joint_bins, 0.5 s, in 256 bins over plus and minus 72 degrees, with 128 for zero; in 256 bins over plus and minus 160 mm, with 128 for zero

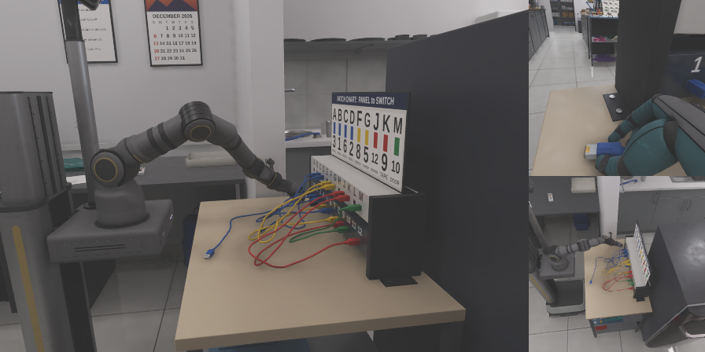R joints 14 59 48 96 51 -41 -16, 622 210 13, 40 52 -75, 80 -60 0, 8, tips 13 25 104, 13 54 105, 5 36 62. Torso joints 485. Base. Camera 366 -1004 394, 10 97 -23, 99 -11 -3

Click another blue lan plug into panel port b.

128 128 128 128 128 127 128 0 129 132 127 129 122 126 128 128 128 128 128 128 128
